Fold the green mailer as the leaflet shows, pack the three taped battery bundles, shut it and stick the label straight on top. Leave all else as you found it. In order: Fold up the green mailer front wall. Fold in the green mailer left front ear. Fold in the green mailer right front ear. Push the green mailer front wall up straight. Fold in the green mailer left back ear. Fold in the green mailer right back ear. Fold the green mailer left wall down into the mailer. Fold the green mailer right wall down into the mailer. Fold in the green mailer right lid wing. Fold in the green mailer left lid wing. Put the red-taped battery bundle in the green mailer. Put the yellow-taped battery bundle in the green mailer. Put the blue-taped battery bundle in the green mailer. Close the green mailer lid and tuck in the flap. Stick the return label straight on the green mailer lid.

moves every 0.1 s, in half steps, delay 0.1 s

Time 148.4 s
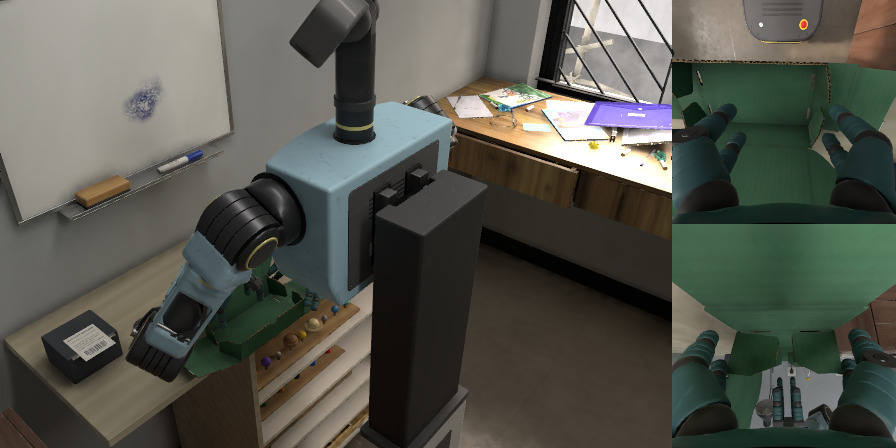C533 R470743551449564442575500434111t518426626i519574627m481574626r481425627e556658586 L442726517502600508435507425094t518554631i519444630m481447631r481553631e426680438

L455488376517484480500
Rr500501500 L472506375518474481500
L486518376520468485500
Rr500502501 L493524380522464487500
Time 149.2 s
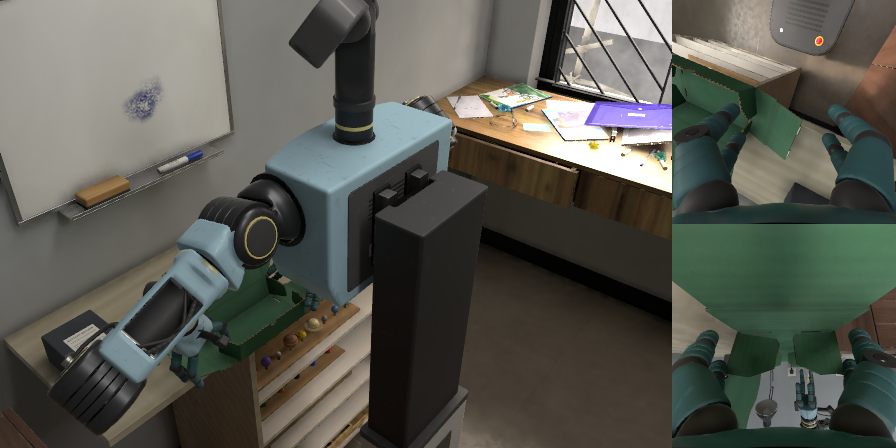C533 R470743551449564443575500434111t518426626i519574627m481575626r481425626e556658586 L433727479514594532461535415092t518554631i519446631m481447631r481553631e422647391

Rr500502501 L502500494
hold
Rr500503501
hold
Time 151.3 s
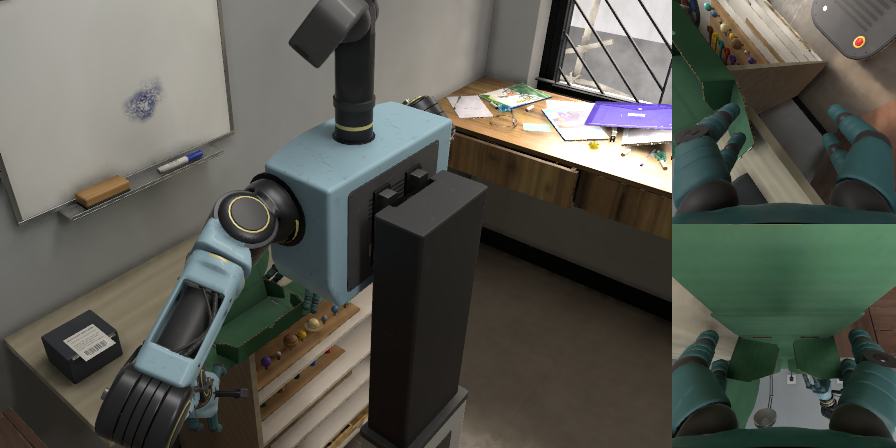C533 R470744550452569446575500434111t518426626i519574627m481574627r481427627e554657587 L436744467500580561500561420092t518554631i519446631m481447631r481553631e444648379

L500578518519476503500
R500500500 L484562531513484503500
L471538538
L469516534
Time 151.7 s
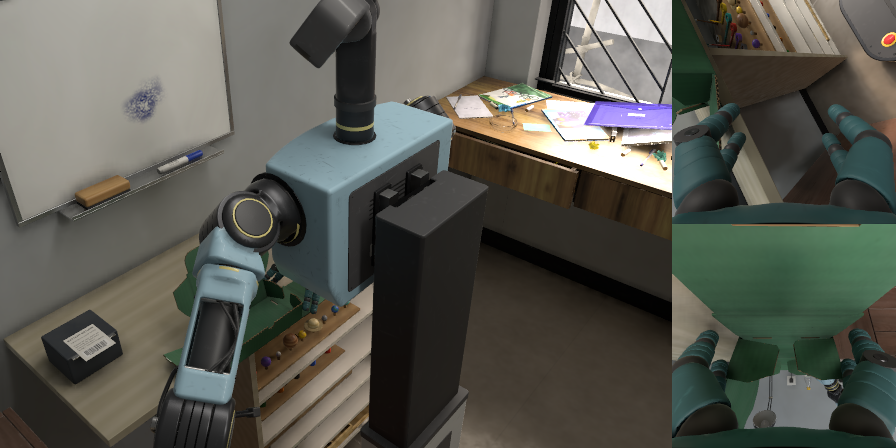C533 R470744549452570446575500434111t518426626i519574627m481574627r481427627e553656588 L437757470489572569511570429092t518554631i519446631m481447631r481553631e454660382

L479504522e494516513
L491500511e498508506
Rr500501500 Le502504501
Rr500500501
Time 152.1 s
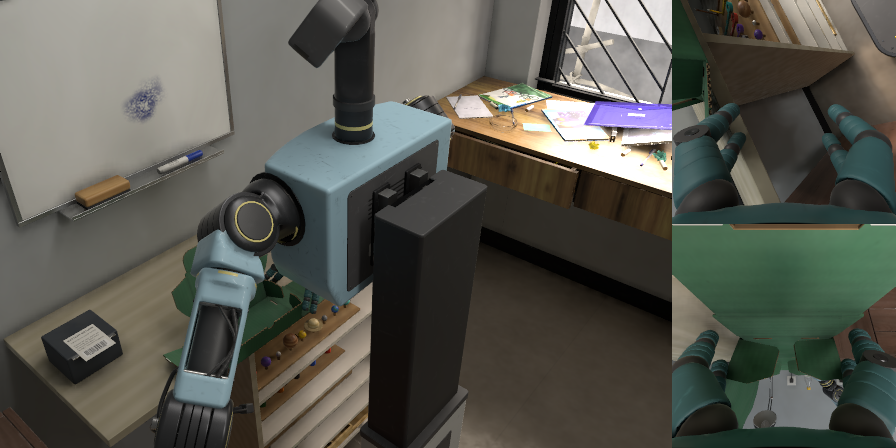C533 R469744550453570446575500434111t518426626i519574627m481574627r481427627e553656588 L432759474487571569512571430092t518554631i519446631m481447631r481553631e453664386

Rm500499500r500500501
R503498500t500502502i500496502m500499500r500499499
R514490512t500511505i500488504m500501500r500499499
R528478526501500498500t500511505i500488504m500502499
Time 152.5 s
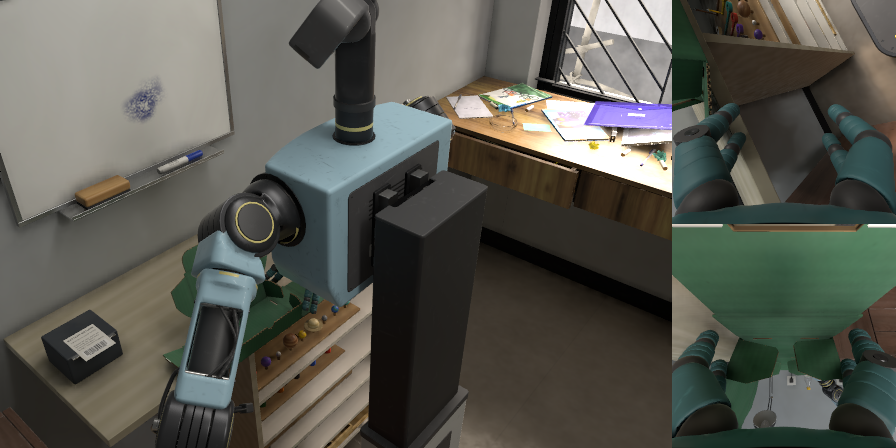C533 R469744550453570446575500434111t518426626i519573627m481573627r481426627e553656588 L432759474487571569512570430092t518554631i519446631m481447631r481553631e453664386

R534462531508500494500t500512503i500490503
R531446526514502486500t500512501i500486501
R518440510520502483500t500512500i500486501
R505438497522502480500t500512500i500488500
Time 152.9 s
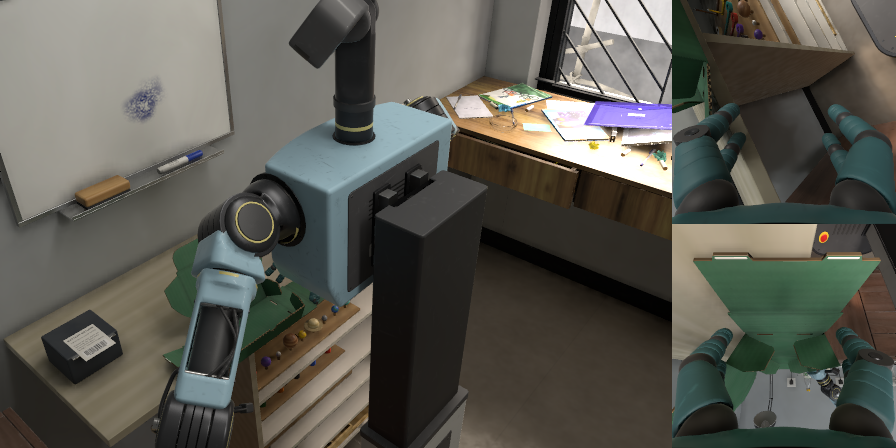C533 R474739554455573449575500434104t518440631i519561631m481575626r481425626e557651590 L432759474487571569512570430092t518554631i519446631m481447631r481553631e453664386

R495444488524502478500t500511500i500488500
R487450481525502476500t500512500i500489500
R481458476528500476500t500512500i500488500
R475462474528500476500t500512500i500488500
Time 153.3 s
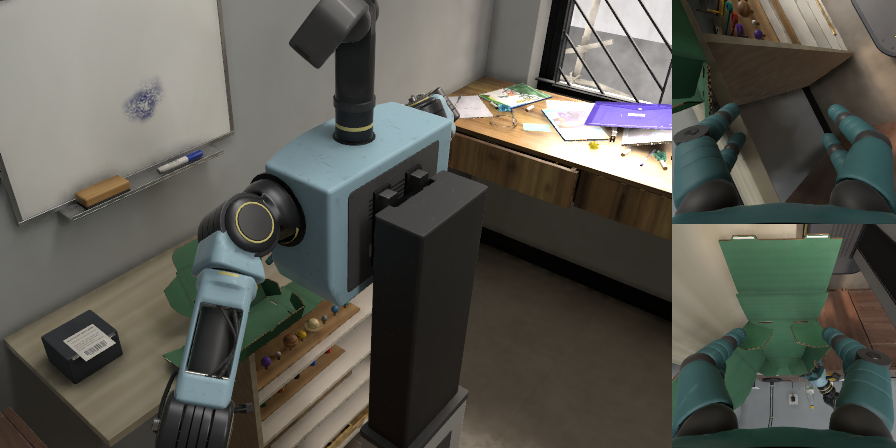C533 R474730553464584459574499433075t518455631i519546631m481575626r481425626e557643593 L432759474487571569512570430092t518554631i519446631m481447631r481553631e453664386

R472468471528500476500t500512500i500488500
R467472467526500478500t500512500i500488500
R461480462526500478500t500510500i500488500e402506502
R455490457526500478500t500504499i500493499m500491505r500510505e384510492
